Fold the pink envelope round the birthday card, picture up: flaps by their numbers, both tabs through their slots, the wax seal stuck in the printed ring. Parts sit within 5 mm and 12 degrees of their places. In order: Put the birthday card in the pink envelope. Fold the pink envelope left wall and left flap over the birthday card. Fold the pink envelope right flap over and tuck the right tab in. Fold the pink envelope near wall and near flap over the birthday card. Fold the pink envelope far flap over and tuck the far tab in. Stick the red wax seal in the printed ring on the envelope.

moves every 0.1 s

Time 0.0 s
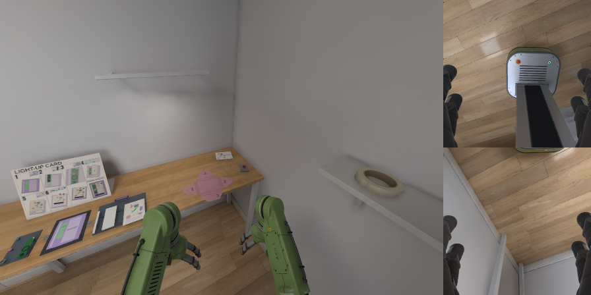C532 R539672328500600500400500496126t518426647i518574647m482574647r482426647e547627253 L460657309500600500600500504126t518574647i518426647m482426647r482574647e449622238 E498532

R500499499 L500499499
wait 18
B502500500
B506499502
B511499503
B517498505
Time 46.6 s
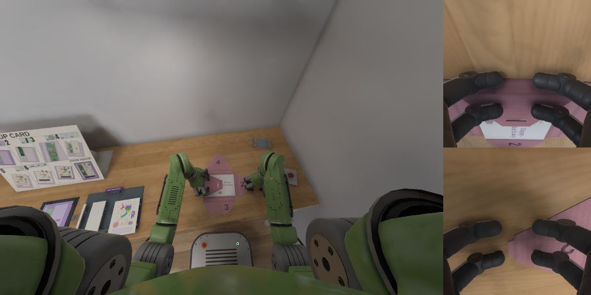C555 R543686318494600500400494496028t518478630i518522630m482522630r482479630e547633242 L478686320531595502496500600029t519522630i518478631m482478629r482523629e449638244 E498555

R502508500500500498500 Li500501500m500501502
hold
hold
Lr500500502
Rr500499501 Lm500500502
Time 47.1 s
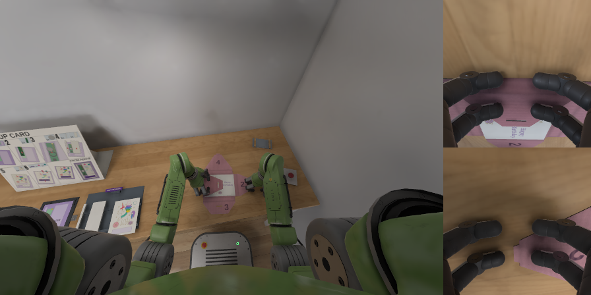C555 R544688318496600500400496496028t518478630i518522630m482522630r482479630e547634242 L478686320531595501496500600028t519522630i518478631m482478630r482523630e449638244 E498555

Lr500499502
Rt500499501m500499501 Li500499500
hold
R500501500
R500501500r500499501
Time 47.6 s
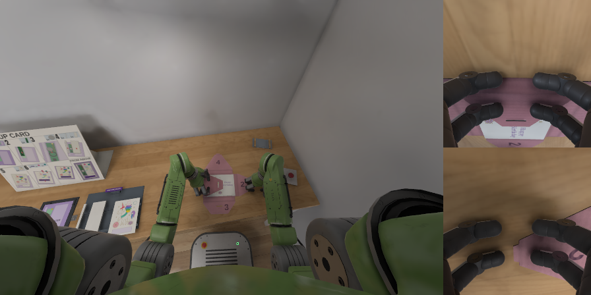C555 R544688318496600500400496496028t518478631i518522630m482522631r482478631e547634242 L478686320531595502496500600029t519522630i518478631m482478630r482522631e449638244 E498555

R497500500500500504500
R492500501500500508500
R491500501499500507500
R493501500
R494501500500500502500m500501499 Lm500500502
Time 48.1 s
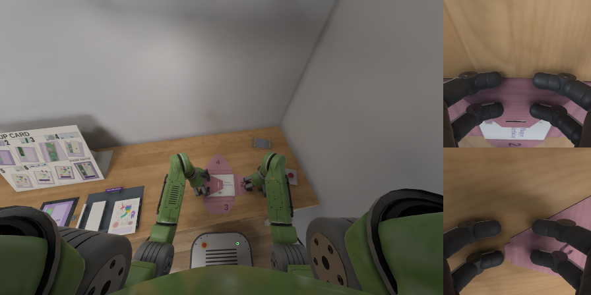C555 R541688318488599499401488496029t518478631i518522630m482521631r482478631e547634242 L478687320531595501496500600029t519522630i518478630m482478631r482522631e449638244 E498555

R495501499500500503500
R497501499t500501500
Lm500499501
Li500500501
hold
hold
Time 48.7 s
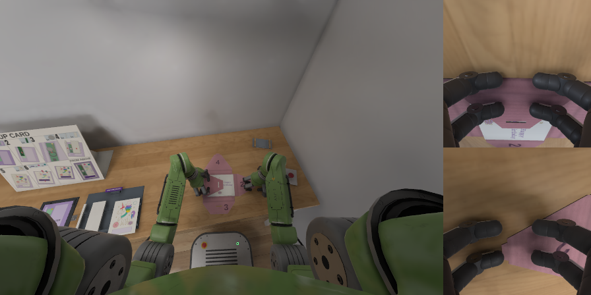C555 R540688318486599500401486496028t518478631i518522630m482522630r482478631e547634242 L478687320531595501496500600028t519522630i518478630m482479631r482522631e449638244 E498555

L500503499500500499500m500498500r500501500
L501503500500500496500t500500501
R498501499
Lm500499500
R498501499500499501500r500501500
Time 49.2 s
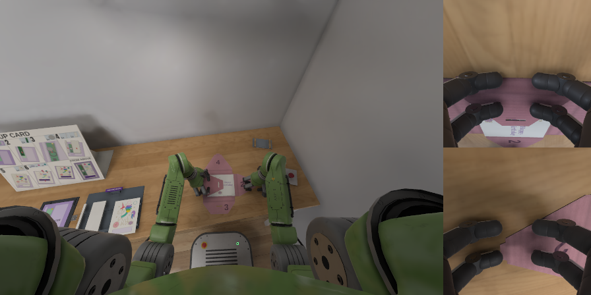C555 R540688318486599500401486496028t518478631i518522630m482522630r482476631e548634242 L479687320534594501496500600027t519521630i518478630m482477631r482522631e449638244 E498555

R498501499500499502500 Lr500501500
R498501499499500502500r500503499 L501503499500500499500i500500502
hold
Rr500504499 Lt499501501m500500499r500500499
Rr500505499 Li500499502
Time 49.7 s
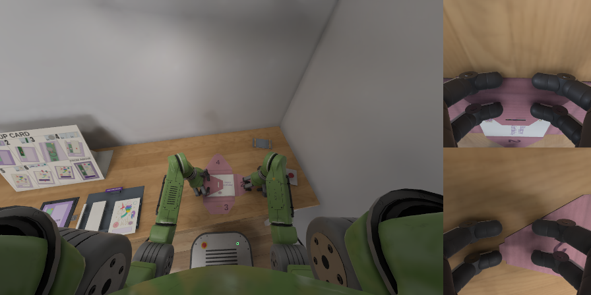C555 R540687318484599499401484496028t518478631i518522630m482522630r482475631e547634242 L479687320535594502496500600027t518521630i518478630m482478631r482522631e449638243 E498555

Lt500502502
Rr500506499 Lt500502502i500499503
R498501499500499499500 L502503500500500500500
R498500499500499498500r500506499 Lt500502502
R498500499500500496500r500507498
R498500500500500494500r500508498
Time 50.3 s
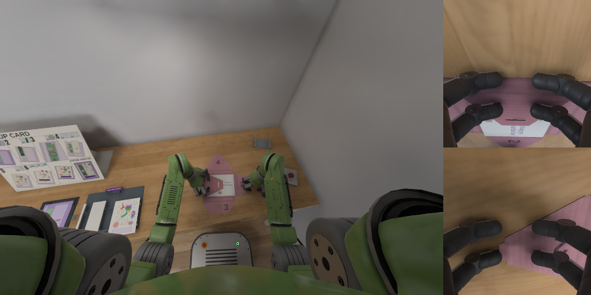C555 R540687318489599500401489496028t518478631i518522630m482522630r482475632e548634242 L479687320534594502496500600027t518521630i518478630m482478630r482522630e449638243 E498555

R498501500500500490500 Li500498503
R497502500500500487500r500509497 Lt500503502
R497502499500499489500
R497500499500499494500r500509496 Lt501503502
hold
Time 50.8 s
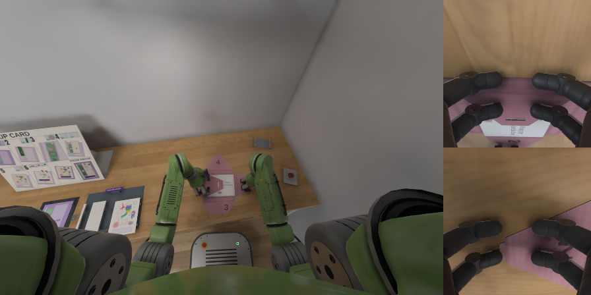C555 R540688318506600500400506496028t518478631i518522630m482522630r482476632e548634243 L479687320534594502496500600028t519522630i518478630m482478630r482522630e449638243 E498555

R498500500
Rr500510495
Rr500511495
Lt500503502i500497503
Rr500511494
